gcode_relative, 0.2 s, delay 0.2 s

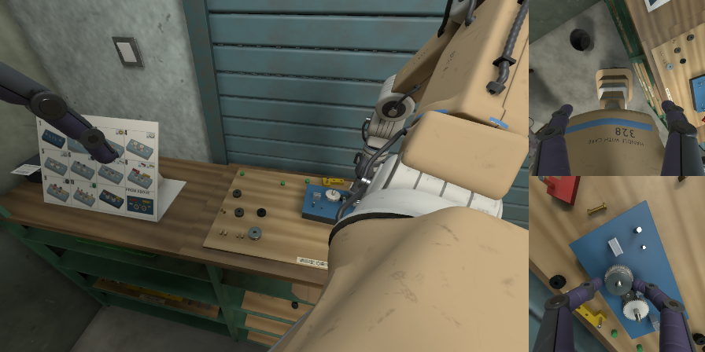R 109 -615 75, 0 0 -100, 18 98 0, 43, tips 0 -29 146, 0 30 147. L 280 -46 437, 0 0 -100, 0 -100 0, 126, tips 0 75 146, 0 -74 147. Base. Head -54 40. Camera 67 -73 544, 44 -62 -65, -81 -58 0

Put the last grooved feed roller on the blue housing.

T1 G91 G1 X0.0 Y0.2 Z16.8 A0.0 B0.0 C0.0 S43.5
